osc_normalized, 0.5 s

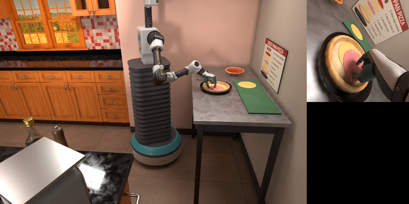R 392 -435 32, 13 -28 -95, 95 -25 20, 16, tips 14 25 125, 15 69 126, 6 43 74, -10 40 66, -21 39 59. Base. Camera -413 -1879 740, 19 87 -46, 97 -24 -5

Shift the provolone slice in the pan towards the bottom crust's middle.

[0.057, 0.072, 0.003, 0.000, 0.000, 0.000, 0.66, 0.006, -0.003, -0.003, 0.000, 0.000, 0.000, 0.000, 0.000, 0.000, 0.000, 0.000, 0.000, 0.000, 0.000, 0.000, 0.000, 0.000, 0.000]
